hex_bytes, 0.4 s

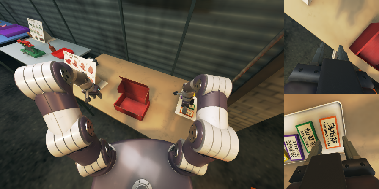R 342 657 378, 21 97 -12, -48 -1 -88, 62. L -331 563 426, 0 98 20, 100 0 0, 38. Base. Head 0 51. Camera 707, 0 78 62, 100 0 0

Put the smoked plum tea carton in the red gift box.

81D7FC95680080080057F8018057FF80080080097A800800800800800
